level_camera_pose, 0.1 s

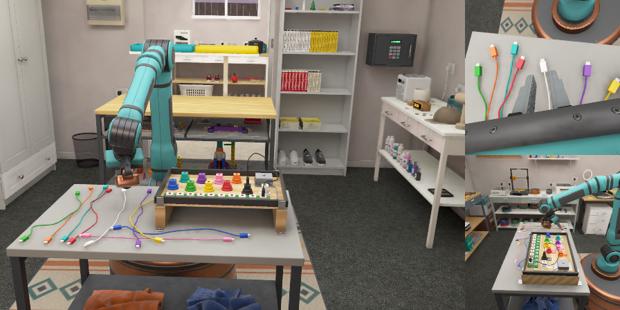R -347 498 1378, -19 80 57, 95 0 32, 22. Camera 568, 1 29 96, 100 -2 0
R413625594481580557595500532022

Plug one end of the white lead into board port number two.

R413625595
